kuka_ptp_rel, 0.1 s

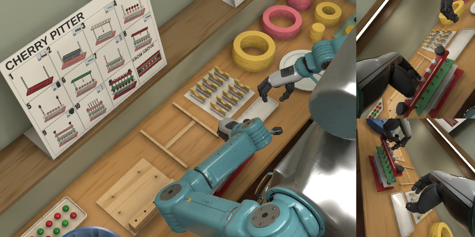R joints 3 83 -42 122 52 -21 11, 324 -308 202, 6 5 -100, 78 62 7, 37, tips 15 21 124, 24 73 125, 7 73 125. L joints 50 5 -93 103 12 -87 81, 331 -83 190, 0 0 -100, -96 28 0, 0, tips 21 -44 81, 17 -48 124, 6 -44 75. Torso joints 548. Base. Camera -44 588 1383, 38 -44 -82, -76 -65 0

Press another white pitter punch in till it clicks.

R: PTP_REL {A1 0.03, A2 -0.07, A3 -0.08, A4 -0.15, A5 0.16, A6 0.08, A7 -0.22}
R: GRIP(37.0)
L: PTP_REL {A1 -0.19, A2 -0.09, A3 -0.72, A4 -0.78, A5 -0.35, A6 0.79, A7 0.52}
